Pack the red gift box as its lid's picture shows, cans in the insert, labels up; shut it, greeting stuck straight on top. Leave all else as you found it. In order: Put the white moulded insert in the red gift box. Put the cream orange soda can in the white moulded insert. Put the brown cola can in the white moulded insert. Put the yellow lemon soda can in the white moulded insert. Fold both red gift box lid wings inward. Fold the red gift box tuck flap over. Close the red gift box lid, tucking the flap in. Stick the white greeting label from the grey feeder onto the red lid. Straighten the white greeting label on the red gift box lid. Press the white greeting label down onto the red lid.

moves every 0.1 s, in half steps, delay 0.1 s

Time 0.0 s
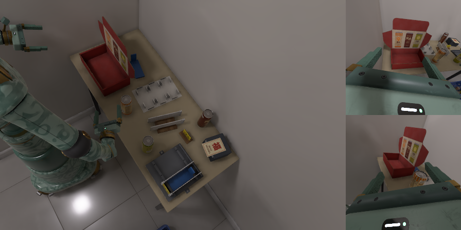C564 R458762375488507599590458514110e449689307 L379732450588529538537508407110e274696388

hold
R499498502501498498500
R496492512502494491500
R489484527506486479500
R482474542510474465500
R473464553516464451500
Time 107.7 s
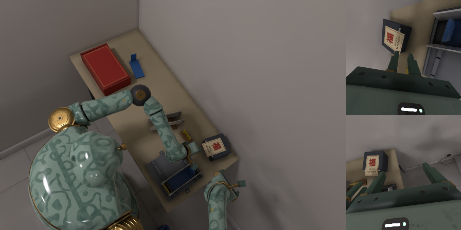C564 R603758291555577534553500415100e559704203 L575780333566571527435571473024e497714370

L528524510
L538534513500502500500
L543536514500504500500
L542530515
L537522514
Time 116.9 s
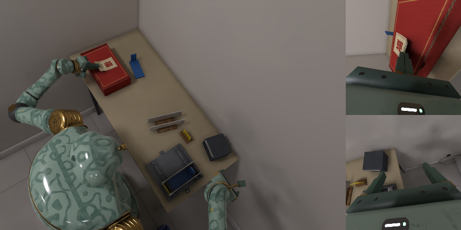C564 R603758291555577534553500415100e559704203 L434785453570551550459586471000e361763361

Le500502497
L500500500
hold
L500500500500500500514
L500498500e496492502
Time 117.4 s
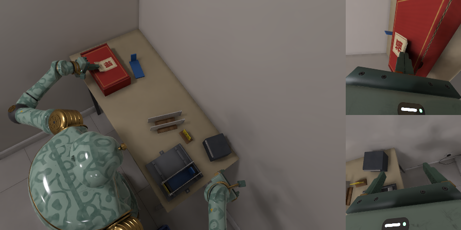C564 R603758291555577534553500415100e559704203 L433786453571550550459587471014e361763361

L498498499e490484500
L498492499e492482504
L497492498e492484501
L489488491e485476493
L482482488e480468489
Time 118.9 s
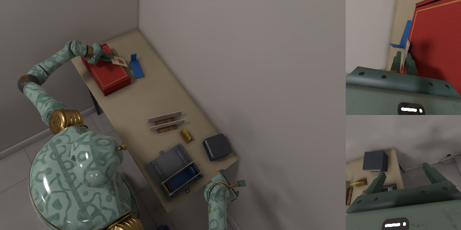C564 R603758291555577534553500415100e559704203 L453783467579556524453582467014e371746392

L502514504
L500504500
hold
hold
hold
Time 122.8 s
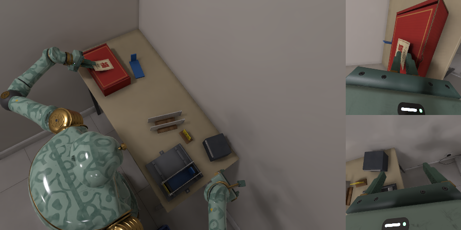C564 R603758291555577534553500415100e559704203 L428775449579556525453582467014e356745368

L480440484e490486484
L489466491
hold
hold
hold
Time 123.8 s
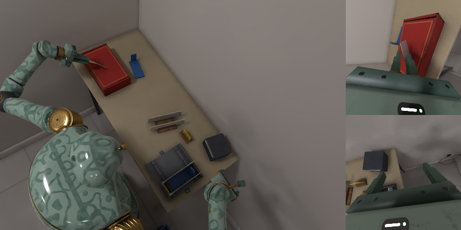C564 R603758291555577534553500415100e559704203 L424765447579556524453582467014e354743366

hold
hold
hold
hold
hold
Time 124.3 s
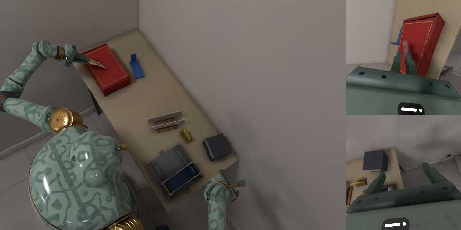C564 R603758291555577534553500415100e559704203 L424765447579556524453582467014e354743366

hold
hold
hold
hold
hold
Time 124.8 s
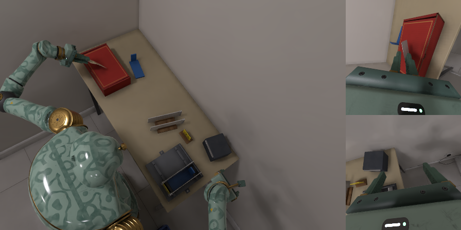C564 R603758291555577534553500415100e559704203 L424765447579556524453582467014e354743366

hold
hold
hold
L498500499500500500486
hold
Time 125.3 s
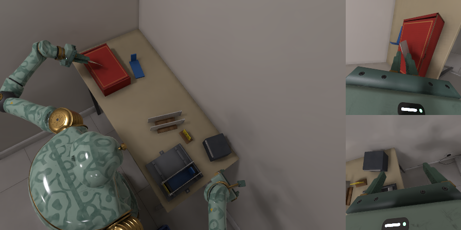C564 R603758291555577534553500415100e559704203 L424765447579556524453582467014e354743366

hold
L500498500
hold
hold
hold
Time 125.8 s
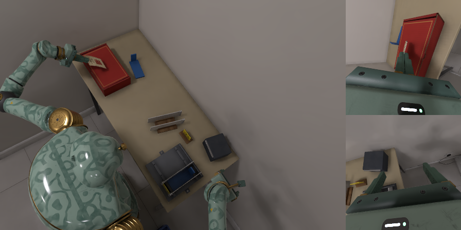C564 R603758291555577534553500415100e559704203 L424765447579556524453582467000e354743366

L502500501
L504500501 B500500501
L506500499 B500500503
L508498499500502500500 B500501504
L513498500 B500501505
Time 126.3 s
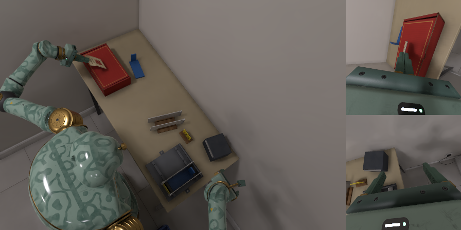C564 R603758292554577534554500416100e560704204 L424765447579556525453582467000e354743366

L516500500500502500500 B500501506
L517500498500504500500 B500501508
L520500498500504500500 B500502509
L524500499500504500500 B500502510
L526500500500504500500 B501502510
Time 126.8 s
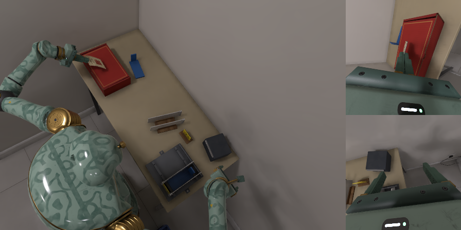C564 R602758297553577536556500417100e561704208 L424765447579556524453582467000e352743367

L530498498500506500500 B501502512
L534498499500506500500 B500502513
L534500499501506498500 B500502514
L535500497501506498500 B500502515
L538500500500506500500 B500502516
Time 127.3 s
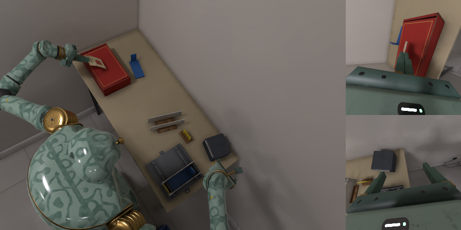C564 R600758306552577538560500420100e564704215 L424765447580555524453582467000e349742368

L541500500500506500500e511502524 B500503516
L542498498500506500500e513504526 B501503517
L545498498500508500500 B501503519
L548500497500508500500 B500503519
L548500497500508500500 B500503520
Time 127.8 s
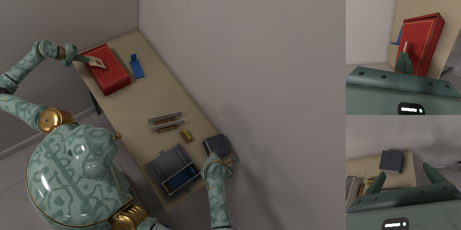C564 R598758318549577542565500424100e568704225 L425765447579556524453582467000e345741371

L548500497500508500500 B500503521
L552500498498508499500 B501503522
L555498498500508500500 B501504522
L555498498500510500500 B501504522
L557500496501510498500 B500504523
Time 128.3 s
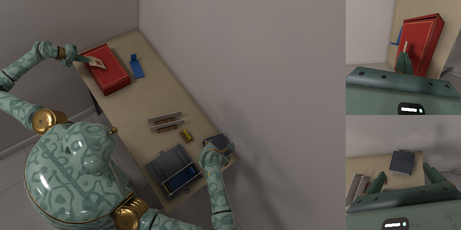C564 R593758332545577546571500430100e571704237 L425765447579556524452581467000e340738373

L558498498501510498500 B500504524
L558498498500510500500e520492536 B500504524
L559500496500510500500 B501504524
L559498496500510500500 B501504524
L561500497500510500500 B500504525
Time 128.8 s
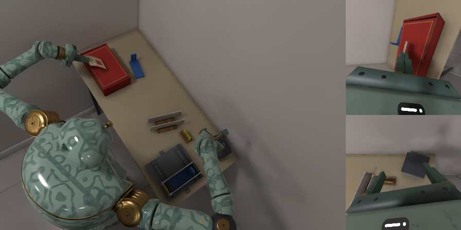C564 R587758347541577549577500436100e573704250 L425765447580556524453582467000e336734377

L561500497500510500500 B500504525
L559498496500508500500 B500504525
L561498497500510500500 B501504525
L561498497501510498500 B501504525
L561500497501510498500 B500504524
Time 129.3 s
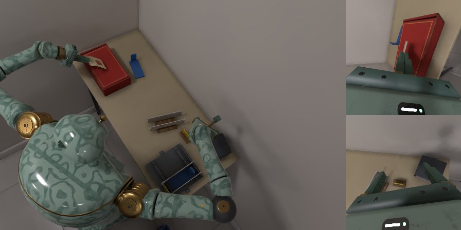C564 R579758362536577553583500444100e574704265 L425765447579556524452582467000e333727380

L559500496500510500500 B500504524
L558498495500510500500 B501504525
L559498496500510500500 B501503525
L558500498500510500500 B500503524
L557498496500508500500e534478537 B500504523
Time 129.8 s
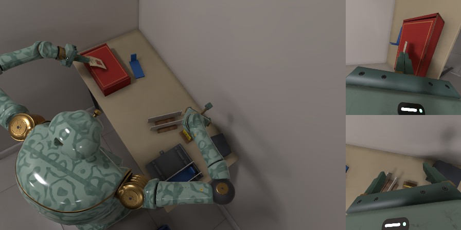C564 R569758376531577556588500452100e574704279 L425765447579556524452582467000e332721382

L557498496501508498500e535478536 B500504523
L555498498501510498500 B501504523
L555500498500510500500 B501504523
L554498497500508500500 B500503522
L551498497500508500500 B500503521
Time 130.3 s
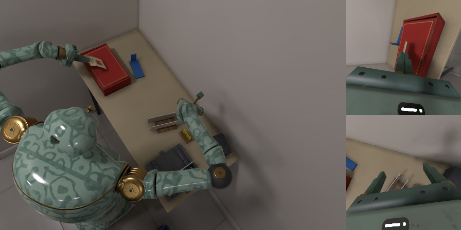C564 R559758388526577559592500460100e573704292 L425765447580556524453582467000e331717384

L549498496500508500500 B500503520
L548500497500508500500 B501503520
L545500498500508500500 B501503519
L545498498500508500500 B500503518
L542498498501506498500e531494525 B500503517
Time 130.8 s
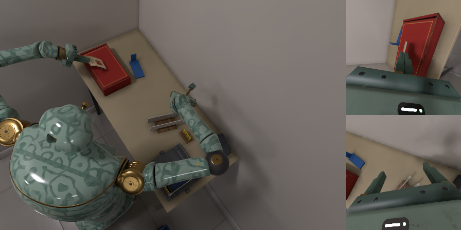C564 R550758398522577561594500467100e571704303 L425765447579556524452582467000e331716385

L538498497501506498500 B500503516
L537498499500506500500 B500503515
L535498497500506500500 B500502515
L534500496500506500500 B501502514
L530500498500504500500 B501502513
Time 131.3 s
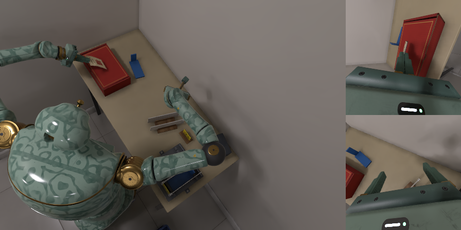C564 R542758405518577562596500472100e569704311 L425765447580556524453582467000e331715385

L528498500500504500500 B500502511
L525498497500504500500 B500502511
L522498497500504500500 B500502509
L518500499 B500501508
L517500498500502500500 B500501507
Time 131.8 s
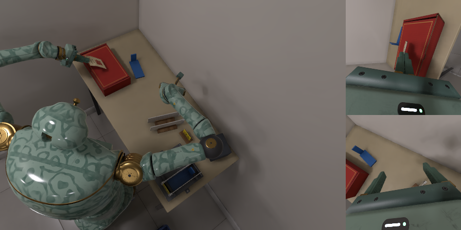C564 R536758410515577562597500476100e567704316 L425765447580556524453582467000e331715384

L514498498 B500501506
L511498499500502500500 B500501505
L508498499 B500500504
L506498499501502498500
hold
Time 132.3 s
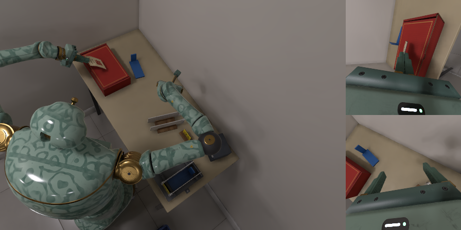C564 R534758412514577563598500478100e566704319 L424765447579556524453582467000e331715384

L498500499500500500500
L498500499
hold
hold
R485502506500496500460 L511498509499498504500
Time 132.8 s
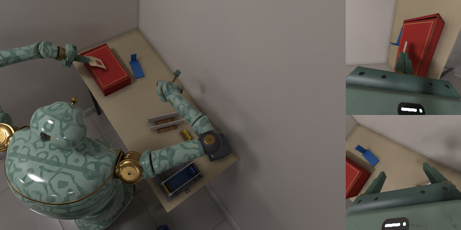C564 R534758412514577563598500478100e566704319 L425765447580555524453582467000e331715384

R468506518500492500460 L523498519497498508500
R451514530502488501460 L534498525496496512500
R434516537503484500460 L537498527496496512500
R424518541503480500460 L539496528496496512500
R414518547503476500477e466496565 L536496529496496512500
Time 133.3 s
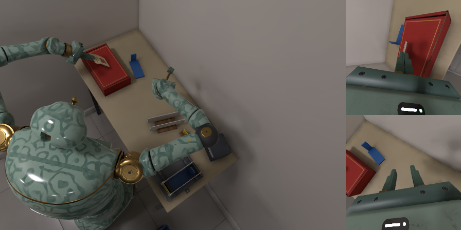C564 R524761418509576564599500487023e563704327 L431765452575562524448577463000e341711389

R411520547504476501500e459496567 L531496525496496512500
R411520547504478501500 L526498518497496510500
R411520547504478501500 L515496510
R411520547504476501500
R413518545503476500500
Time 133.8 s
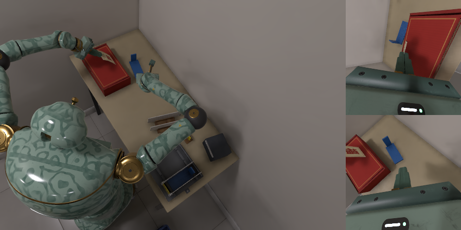C564 R498767432494574567600500509000e549705349 L439764458568569524442571459000e354707393

R413520545503476500500e449514554
R413520545503476502500e446516552
R414520547503478502500 L501500498
R419518543504480501500
R432514538503482500500
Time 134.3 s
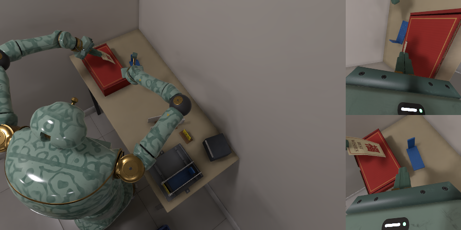C564 R475773445479573565595501530000e534711363 L439764458568569524442571459000e354707393

R450510527503486500500
R465504518503490500500
R483502509
R496500502
hold
